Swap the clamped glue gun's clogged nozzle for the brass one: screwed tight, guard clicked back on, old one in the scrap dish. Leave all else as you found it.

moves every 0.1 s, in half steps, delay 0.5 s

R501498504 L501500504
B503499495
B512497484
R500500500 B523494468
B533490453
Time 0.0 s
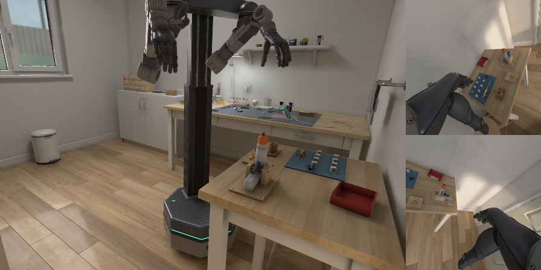C517 R471502449500600500537500407096t515488623i521606624m504606625r487607622l472604602e439506521 L573494498500600500463500593096t515512623i521394624m504394625r487393622l472396602e518493556

L500502489 B541487442
B546486435
B548485431
B547485432
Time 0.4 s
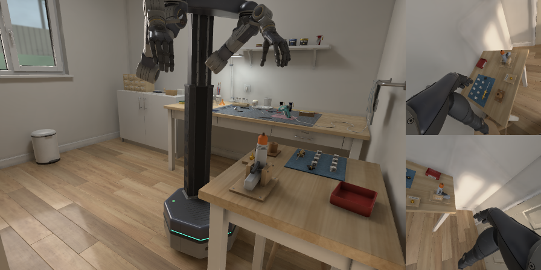C517 R465501448500600500532500405096t515488623i521606624m504606625r487607622l472604602e436506519 L569494492500600500468501595096t515512623i521394624m504394625r487393622l472396602e517493550

B544486437
B538488446
B529491458
B519494472
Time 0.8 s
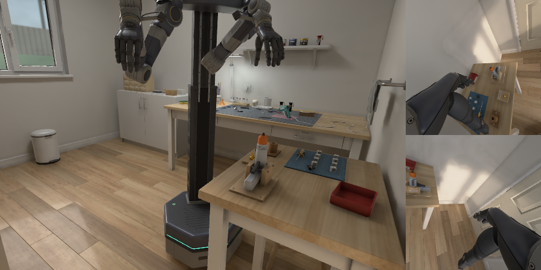C517 R439502435500600501514501401096t515488623i521606624m504606625r487607622l472604602e424506514 L549495458500600500486500599096t515512623i521394624m504394625r487393622l472396602e510493528

B508498488
hold
hold
hold
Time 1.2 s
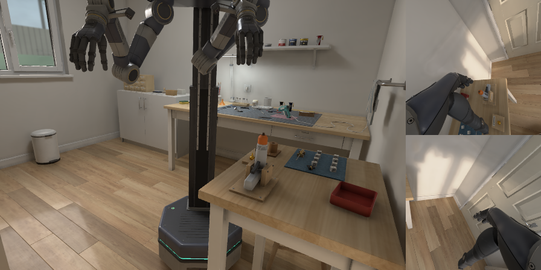C517 R414502431501600500497500400096t515488623i521606624m504606625r487607622l472604602e414506511 L526494435501600500503500600096t515512623i521394624m504394625r487393622l472396602e500493511

hold
hold
hold
hold
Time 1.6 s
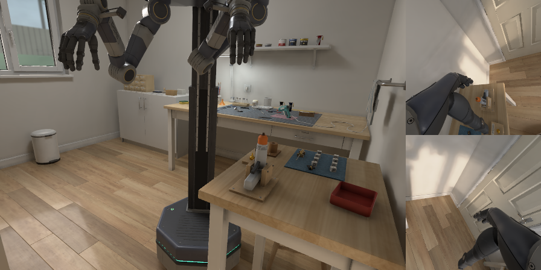C517 R412502433500600500495500400096t515488623i521606624m504606625r487607622l472604602e412506511 L525494434500600500505500600096t515512623i521394624m504394625r487393622l472396602e499493509

hold
hold
hold
R501506501e499506499 L501506501e499506499
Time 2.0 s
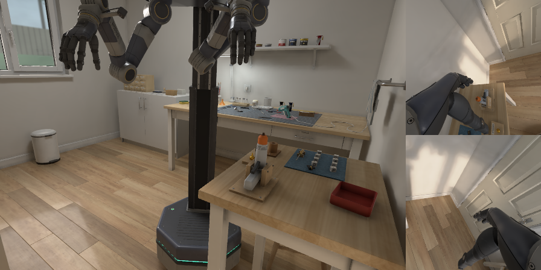C517 R411502431500600500495500400096t515488623i521606624m504606625r487607622l472604602e412506511 L524494433501600500505500600096t515512623i521394624m504394625r487393622l472396602e499493509

R500518500e499518499 L500520500e499518499
R501532501e499532499 L501532501e500532497
R504542501e503542500 L503544503e503544500
R504552501e507548504 L504552501e506550506
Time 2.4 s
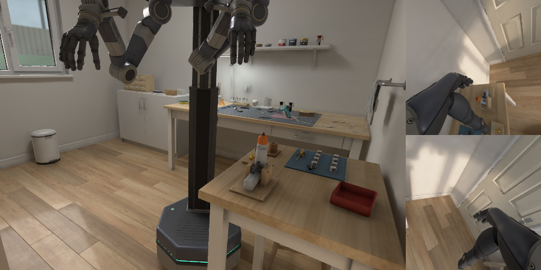C517 R412502432500600500495500400096t515488623i521606624m504606625r487607622l472604602e412506511 L524494434500600500505500600096t515512623i521394624m504394625r487393622l472396602e499493509

R503546503e504544504 L503548503e503546503
R500542503e501542501 L503542503e501542501
R501538501e500540500 L503540503e501540499
R503538503e499538499 L501538501e500538497
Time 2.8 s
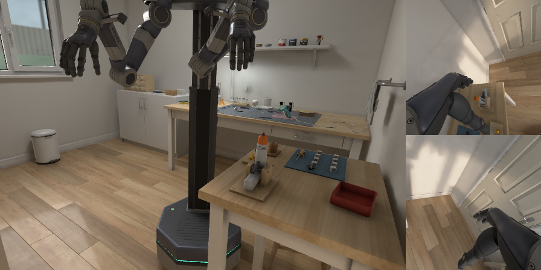C517 R411509432500600500495500400096t515488623i521606624m504606625r487607622l472604602e413513511 L524501434501600500505500600096t515512623i521394624m504394625r487393622l472396602e499500510

R504534501e497538497 L501536501e497538497
R503536503e500540497 L503538503e499538499
R501538501e499540499 L503538503e499540499
R501536501e497538497 L503536503e499538496
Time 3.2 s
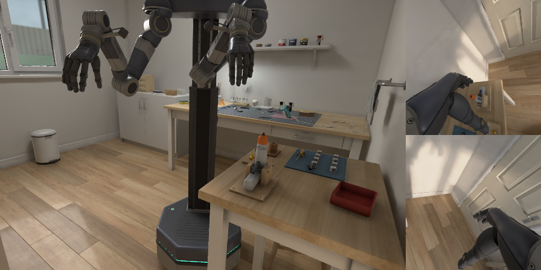C517 R411519432500600500495500400096t515488623i521606624m504606625r487607622l472604602e413523512 L524512434500600500505500600096t515512623i521394624m504394625r487393622l472396602e500510510

R501528501e493534493 L503530503e494532491
R503516503e493522493 L501516501e494520491
L501504501
hold
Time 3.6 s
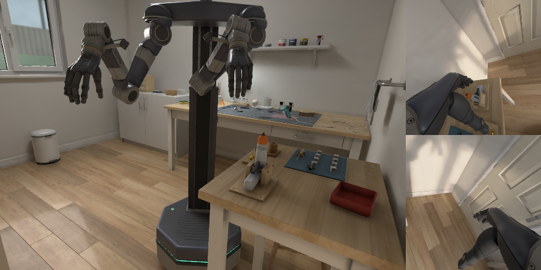C517 R411528432500600500495500400096t515488623i521606624m504606625r487607622l472604602e413531512 L524520434500600500505500600096t515512623i521394624m504394625r487393622l472396602e500518510

R503498503
hold
hold
hold
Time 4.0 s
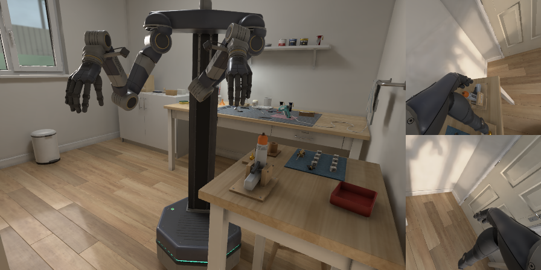C517 R411532432500600500495500400096t515488623i521606624m504606625r487607622l472604602e412537511 L524524434500600500505500600096t515512623i521394624m504394625r487393622l472396602e499523509

Li501500500r500508501l500501501
Li502500500m501500500r500538496l502520507
Lm502500500r502562471l505552498
Li502500500r502551451l507561471
Lr503523453l505538452
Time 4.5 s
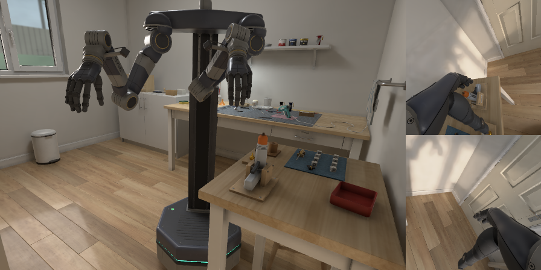C517 R411532432500600500495500400096t515488623i521606624m504606625r487607622l472604602e412536511 L524524434500600500505500600096t515512623i521394624m504394625r487393622l472396602e499523509

Ll502511465
Ll500499484
Lr500500498
L504500499t500492501i500511501m500508500r500500499l500500497
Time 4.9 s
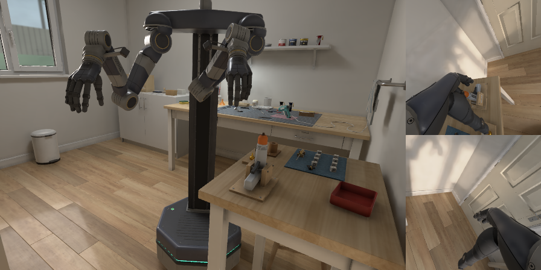C517 R411532432500600500495500400096t515488623i521606624m504606625r487607622l472604602e412536511 L524524434500600500505500600096t515512623i523394624m505394625r488449604l475437606e499523509

L509502494t500488501i500515501m500512500
L517504486t500487501i500513500m500512500
L526506475t500488500i500511500m500512500
L536510462t500487500i500512500m500512500
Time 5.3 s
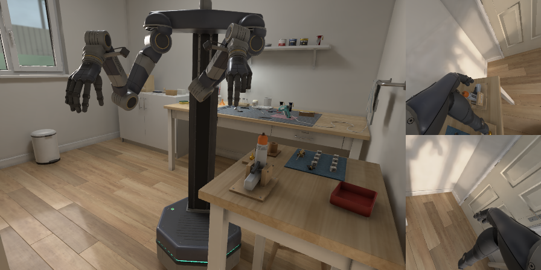C517 R411532432500600500495500400096t515488623i521606624m504606625r487607622l472604602e412536511 L524524434500600500505500600096t515512623i524395624m506394625r490460567l479461561e499523509

L545514451t500488500i500512500m500512500
L552516444t500490500i500505500m500511500
L556516440t500497500i500503500m500505500
L555520441t500497500m500503500e519486445
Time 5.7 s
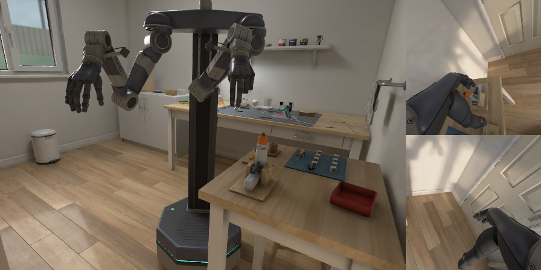C517 R411532432500600500495500400096t515488623i521606624m504606625r487607622l472604602e412536511 L527525430500600500505500600072t515497624i524412625m506409625r490460567l478461560e500523505

L550526446t500497500i500503500m500502500r500500499e520490455
L539530457t501486498i499508499m500508498r500500497l501499498e522498468
L529534469t500499500i499500500m501500500r499500500l501500500
L519530485i500497500r500500501l500500501
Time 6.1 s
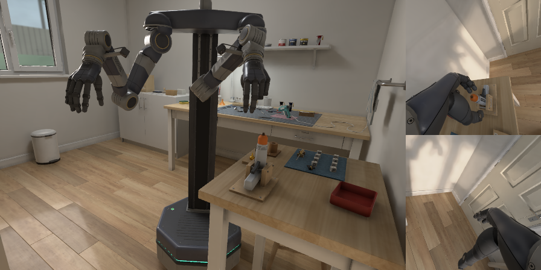C517 R411532432500600500495500400096t515488623i521606624m504606625r487607622l472604602e412536511 L536528420500600501505499600048t515485624i524422625m506422625r490460566l478461560e502521496

L510522496
L504514499m500499500
L501508501
L501504501
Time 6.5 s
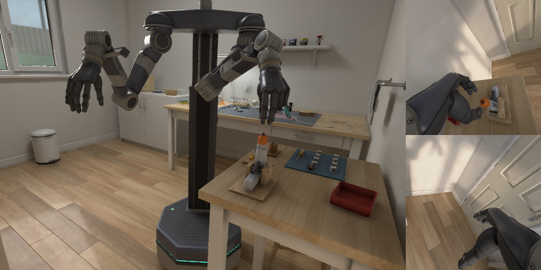C517 R411532432500600500495500400096t515488623i521606624m504606625r487607622l472604602e412537511 L546536407500600501505499600034t516477624i523428625m506427624r490460565l479461559e508520485

hold
hold
hold
hold
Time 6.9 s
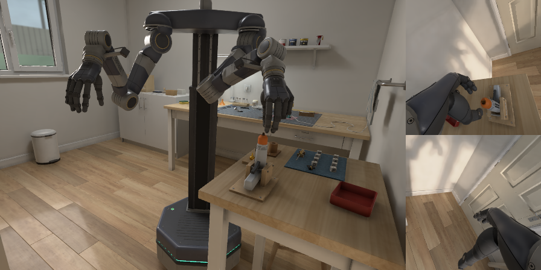C517 R411532432500600500495500400096t515488623i521606624m504606625r487607622l472604602e412536511 L547539406500600500505500600044t515482624i524424625m507424625r490460566l478461560e509521486

hold
L504498504
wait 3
L500500503500508500500t500496500i500502500m500502500
L500502503500518500500t501484497i499507499m499507498r500500498l501500498
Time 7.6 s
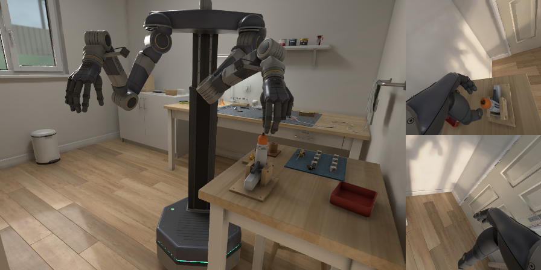C517 R411532432500600500495500400096t515488623i521606624m504606625r487607622l472604602e412536511 L548539407500600500505500600044t515482624i524424625m507424625r490460566l478461560e509521486

L500506503500528500500t500494500i500502500m500502500r500500499l501500500
L503508503500534500500t500503500i500501500r500500501
L501512504499538501500r500500501l500500501e519498479
L500514506499540501500
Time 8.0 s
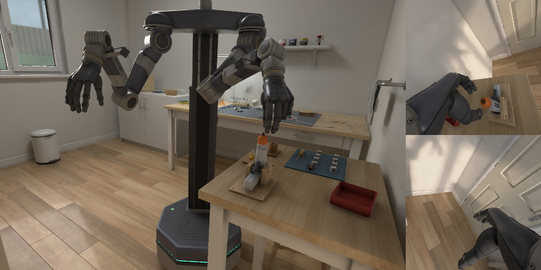C517 R411532432500600500495500400096t515488623i521606624m504606625r487607622l472604602e412536511 L548539407501600500507500600042t515481624i524424625m507424625r490460566l478461560e510521486

L499516504500540500500
L499518504500538500500
L500516506501538501500
L501512504501538501500
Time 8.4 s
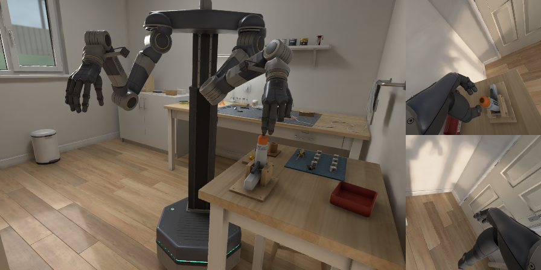C517 R411532432500600500495500400096t515488623i521606624m504606625r487607622l472604602e412536511 L547541407501600500532500595036t515478624i523427625m507426625r490460566l479461560e513522483

L500508503499538501500
L500508503499538501500e520492478
L500508503500538500500e520490475
L500506503500540500500e523492478
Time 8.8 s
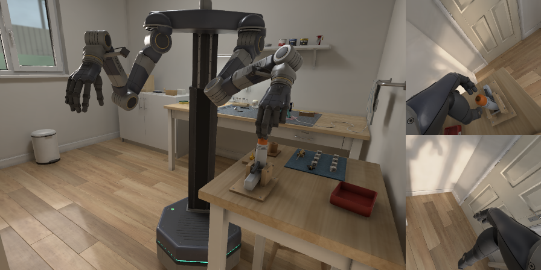C517 R411532432500600500495500400096t515488623i521606624m504606625r487607622l472604602e412536511 L547545408501600500558500581038t515479624i523427625m507426625r490460566l479461560e518523479

L500506503500540500500
L501506504500536500500t500497500i500503500m500504500
L501506504500528500500t500496500i500504500m500505500
L500504503500522500500t500496500i500504500m500505500
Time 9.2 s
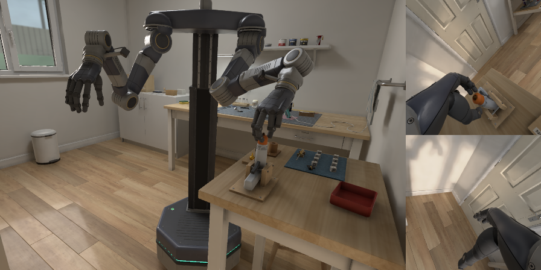C517 R411532432500600500495500400096t515488623i521606624m504606625r487607622l472604602e412537511 L546547408500600500579500561038t515479624i523427625m507426625r490460566l479461560e523522474

Lt500497500i500504500m500505500
Lt500497500i500504500m500505500
Lt500497500i500499500m500505500
Lt500497500m500499500
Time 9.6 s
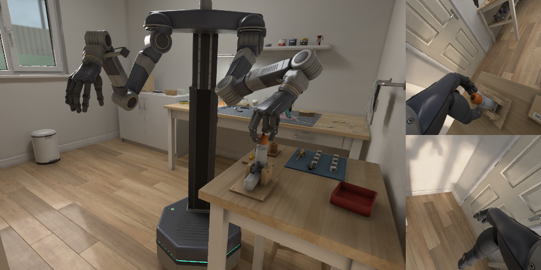C517 R412532432500600500495500400096t515488623i521606624m504606625r487607622l472604602e412536511 L546549408501600500593500537032t515477624i523430625m507430625r490460566l479461560e528521471

Lt500497500
Lt500497500
Lt500497500
Lt500497500
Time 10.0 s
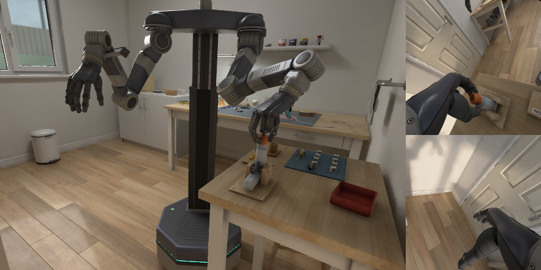C517 R411532432500600500495500400096t515488623i521606624m504606625r487607622l472604602e412536511 L546549408501600500595500533026t515474624i523433625m507434626r490460566l479461560e529521470

Lt501490497i500505499m499506498r500500499l500500499
Lt501482494i499510498m499511496r500500497l500500497
Lt501486495i499507498m500508497l501500497
Lt502483494i499508498m500509497r500500497
Lt502479493i499509498m500511496r500500497l501499497
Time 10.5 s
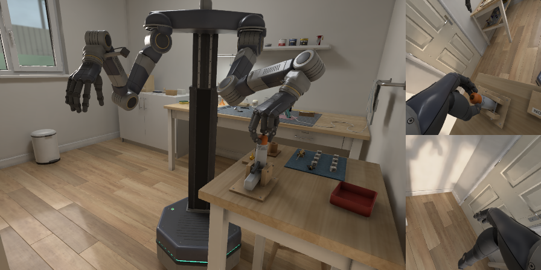C517 R412532432500600500495500400096t515488623i521606624m504606625r487607622l472604602e412536511 L546549408501600500594500533022t515469624i524431625m506433625r490460566l479461560e529521470

Lt502478492i499510498
Lt503477491i498511497m499512495r500500497l500500498
Lr500500497l500500498
L500496503l500500498
L499490501500498500500t503474489i499513496m500514494r499499498l500499498
L499484501500496500500t504470487i498515495m500515494r499499498
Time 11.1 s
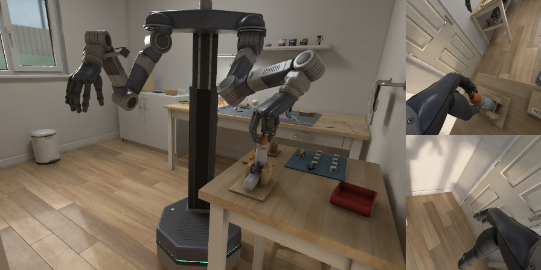C517 R412532432500600500495500400096t515488623i521606624m504606625r487607622l472604602e412536511 L546549408501600500594500533020t515468624i524433625m506434625r491460561l479460555e529521470

L499480501499492501500t504467485i498516495m500517493l500499499
L500474503499490501500r500499499
L500472503500490500500t502474489i498512496m500513495r500499499l500499499
L506462500500492500500t502477491i498511497m500511496r500499499
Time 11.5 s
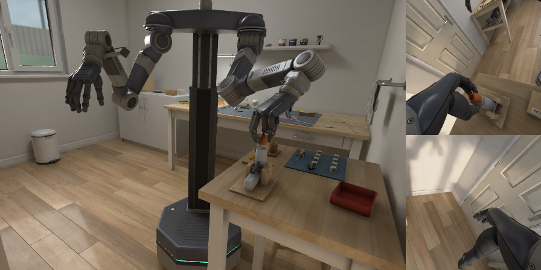C517 R412532432500600500495500400096t515488623i521606624m504606625r487607622l472604602e412536511 L546549408501600500594500533019t515468624i523433625m505434625r491460558l479460553e529521470

L517452497500492500500r500499499e488462476
L531456495500490500500r500499499e482442464
L544470491500490500500e503452466
L555492488501492499500e529478472
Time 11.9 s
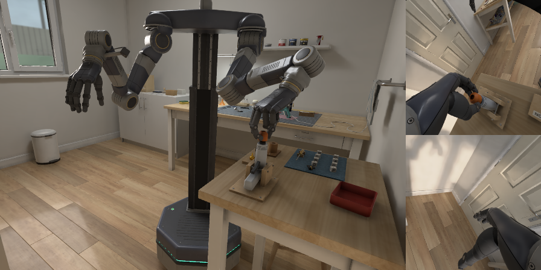C517 R411532432500600500495500400096t515488623i521606624m504606625r487607622l472604602e412536511 L546545408500600500592500539018t516468624i524434625m506435625r490459557l478459551e528519470

L562516487500492500500e540496481
L560542487500492500500e538510491
L551568489500490500500e533520502
L543586492500490500500t501478492m500512495e528528509
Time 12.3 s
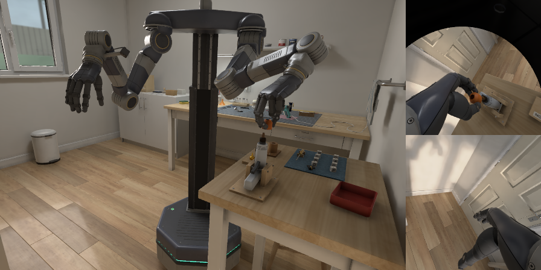C517 R411532432500600500495500400096t515488623i521606624m504606625r487607622l472604602e412536511 L550536407500600499589500545019t516468624i524433625m506435625r490457556l478458551e526510464

L540594492499492499500t501475490i498514496m500514494e528530512
L540596492499492499500t502471488i498516495m500515494e530528510
L537596492497492500500t502468485i498517494m499517492e532524510
L531588495497490500500e531522509
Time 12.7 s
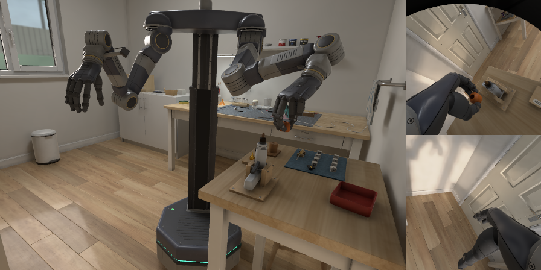C517 R412532432500600500495500400096t515488623i521606624m504606625r487607622l472604602e412537511 L563542404500600500586500551019t516468623i524433625m506435625r490457556l478458551e534512461

L523576498500490500500e522516509
L513558499500490500500
L506538500499492499500
L504522501499492499500t502471488i498515495m501515494
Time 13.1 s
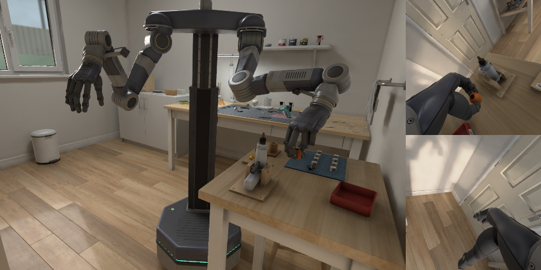C517 R411532432500600500495500400096t515488623i521606624m504606625r487607622l472604602e412537511 L571563401500600500583500556019t516468624i524433625m506435625r490457556l478458551e541518464

L501516501499494499500t501478492i498511497m501512496
L499510501500496500500
hold
Lt501475490i498512496m499512495
